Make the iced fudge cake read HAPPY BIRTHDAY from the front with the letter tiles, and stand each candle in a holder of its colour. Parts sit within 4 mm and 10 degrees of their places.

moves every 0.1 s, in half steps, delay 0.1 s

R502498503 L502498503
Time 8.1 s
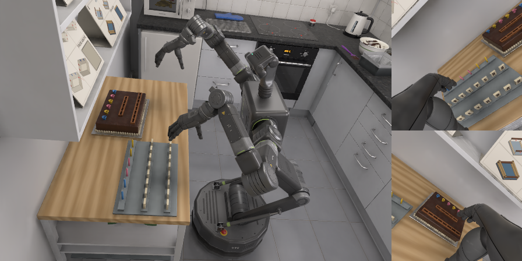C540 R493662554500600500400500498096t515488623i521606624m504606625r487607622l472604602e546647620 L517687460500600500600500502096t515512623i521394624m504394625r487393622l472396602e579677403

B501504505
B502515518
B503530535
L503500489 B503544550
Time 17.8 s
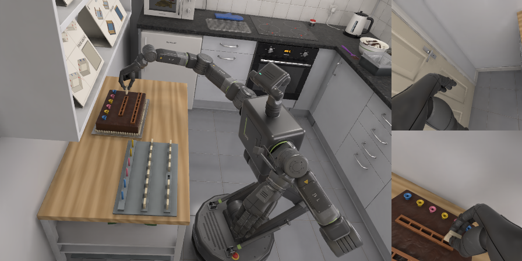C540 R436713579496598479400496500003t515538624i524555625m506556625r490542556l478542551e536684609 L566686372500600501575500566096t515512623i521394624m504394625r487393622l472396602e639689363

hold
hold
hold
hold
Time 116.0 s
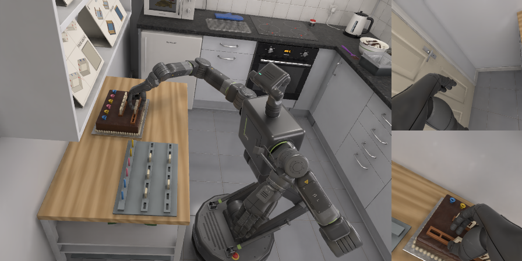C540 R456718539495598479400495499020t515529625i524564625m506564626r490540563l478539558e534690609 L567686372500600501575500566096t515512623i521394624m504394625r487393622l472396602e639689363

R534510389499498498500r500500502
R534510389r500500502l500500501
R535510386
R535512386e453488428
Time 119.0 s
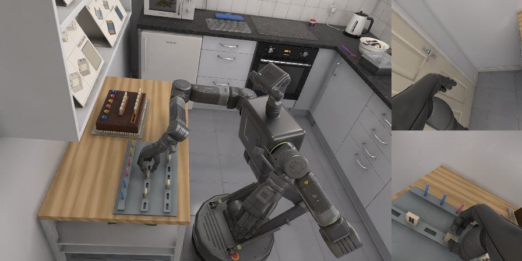C540 R482738455498598480400497497012t515533624i523561625m506559625r490540566l478539560e509692546 L566686371500600501575500566096t515512623i521394624m504394625r487393622l472396602e639689363

R502506503t500503500i500495500m500495500
Rt500505500i500495500m500495500
Rt500501500i500494500m500500499
Rt500504499i500498499m500498499
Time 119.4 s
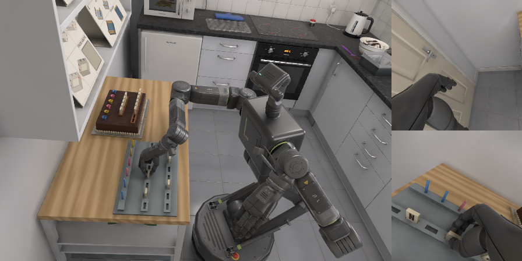C540 R482740455497598480400497497005t515535625i524556626m507556626r490540566l478539560e509693546 L566686371500600501575500566096t515512623i521394624m504394625r487393622l472396602e639689363

R501496502t501510496i499497498m499495497r500501498l500500498
R501478502t502516494i498495497m499493497r500500497l501500497
R500456507m499493497r500500497
R491450531i498493497r500500497l501501497
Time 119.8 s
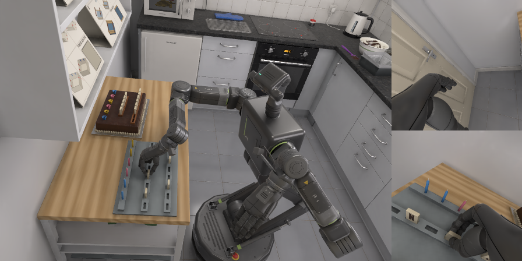C540 R482739455498598480400497497004t515537624i524556625m506555625r490540564l479539558e509692546 L566687371500600501575500566096t515512623i521394624m504394625r487393622l472396602e639689363

R482456561r500500497
R472466588i499492497m500492496r500500497l500500498
R468468600t501513496r500500497l500500498
R467474606499502498500
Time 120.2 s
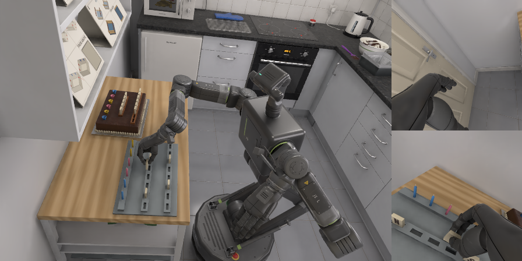C540 R478730465497598480400497497003t515537624i523556625m506555625r490540560l479540555e509688555 L566686371500600501575500566096t515512623i521394624m504394625r487393622l472396602e639689363

R467474606m499493497r500501498l500501498
R467474606
R467474606
R467474606t501514495i498494498r500501498l500501499
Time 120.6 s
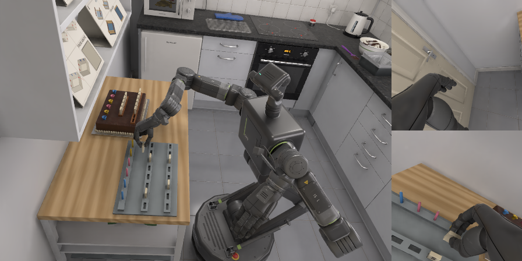C540 R471725486498598479400497498003t515537624i524555625m506555625r490541558l479541552e513688574 L566686371500600501575500566096t515512623i521394624m504394625r487393622l472396602e639689363

R468474607500502500500
R467474606
R465474607i499493497r499502499l500500499
R465474607
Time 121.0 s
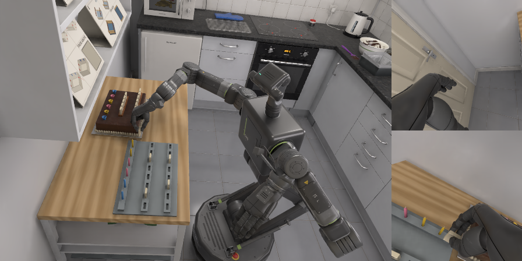C540 R464720507498598479400497499003t515537624i523556625m506555625r490542556l478542551e520688590 L566686371500600501575500566096t515512623i521394624m504394625r487393622l472396602e639689363

R467474606e538498554
R467476606500502500500e537498548
R468476600e535498542
R474478582
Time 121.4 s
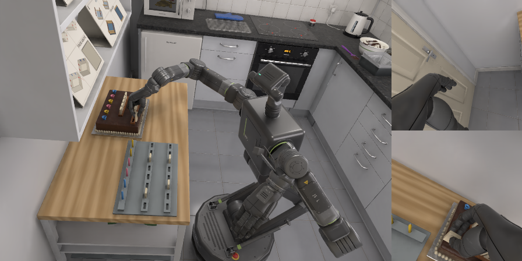C540 R457716527498598479400497499003t515537624i524555625m506555625r490543556l478541551e527688601 L566687372500600501575500566096t515512623i521394624m504394625r487393622l472396602e639690362

R482484558
R491492531
hold
hold
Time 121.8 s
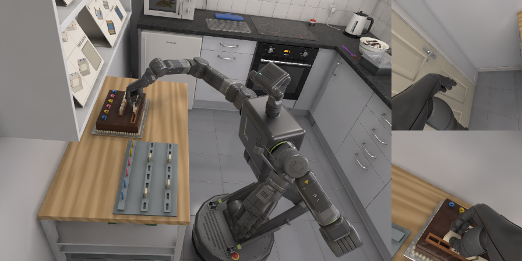C540 R453713540498598479400497499003t515537624i524555625m506555625r490543556l478541551e531688606 L567686372500600501575500566096t515512623i521394624m504394625r487393622l472396602e639689363

hold
hold
hold
R502500499
hold
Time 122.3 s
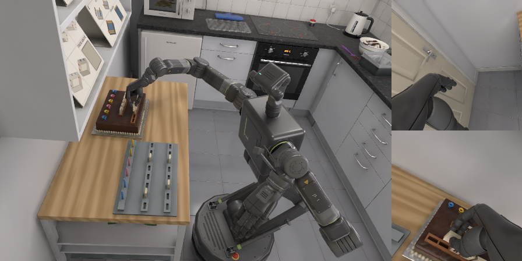C540 R453713540497598479400497499003t515537624i524555625m506555625r490543556l478541551e531688606 L566686372500600501575500566096t515512623i521394624m504394625r487393622l472396602e639689363

hold
hold
R502514499506500501500
R501530497509500504500
R501544497508500502500
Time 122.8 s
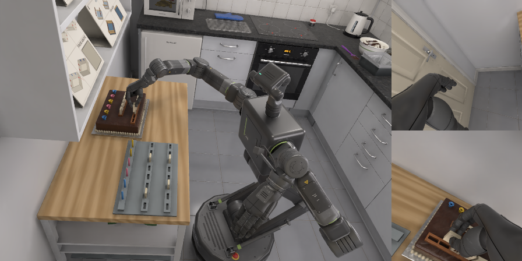C540 R453716540496598482400496499003t515537624i524555625m506555625r490543556l478541551e531688605 L566686372500600501575500566096t515512623i521394624m504394625r487393622l472396602e639689363

R501546502
R502538503
R501528502
R501512502
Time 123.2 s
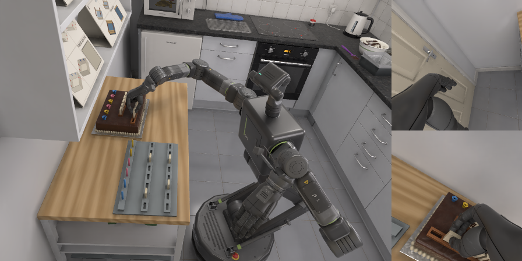C540 R452724540496599484400496499003t515537624i524555625m506555625r490543556l478541551e531691606 L566686372500600501575500566096t515512623i521394624m504394625r487393622l472396602e639689363

hold
hold
hold
R500502500t500507498i499496499m500496498
R500506500t501500500i500499500m500499500
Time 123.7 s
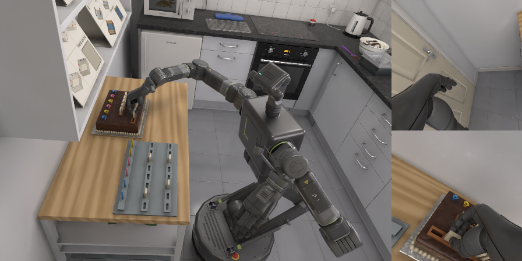C540 R453724540496599484400496499003t515537624i524555625m506555625r490543556l478541551e532691606 L566686372500600501575500566096t515512623i521394624m504394625r487393622l472396602e639689363

Rt500499500i500501500m500501500
Rt500499500i500502500m500502500
Rt500499500i500503500m500503500
R501500502t500498500i500503500m500503500
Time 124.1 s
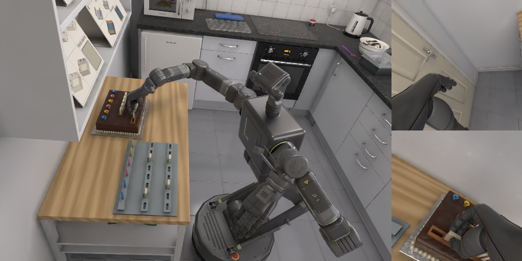C540 R452725540496599484400496499007t515535625i524557625m506557626r490543556l478541551e532692606 L566686372500600501575500566096t515512623i521394624m504394625r487393622l472396602e639689363

Rt500494500i500506500m500507500r500498504l500499503
R501494502t500495500
R502476499r500498507l501498506
R506456494i500502500r500500504
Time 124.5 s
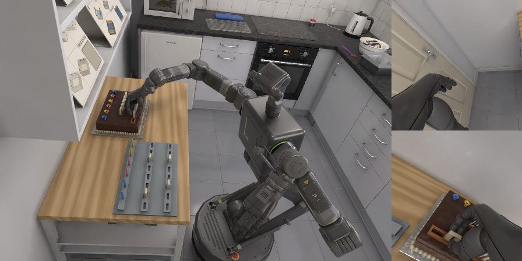C540 R452725540496599484400496499017t515530625i524562625m506563626r490541559l478541553e532692606 L566686372500600501575500566096t515512623i521394624m504394625r487393622l472396602e639689363

R521448477r500500504l500500503
R537458458500498500500l501500502
R556480435498498501500r500500502
R566500424497498499500r500500502e488486484
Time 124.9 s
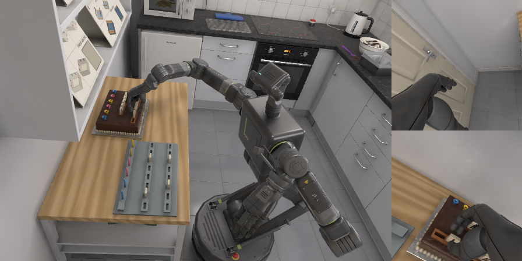C540 R456717536496599483400496499020t515529625i524564625m506564626r490541564l478539558e530689605 L566686372500600501575500566096t515512623i521394624m504394625r487393622l472396602e639689363

R573510417l500500501
R575512416r500499501l500500501
R574514414497498499500
R572516415
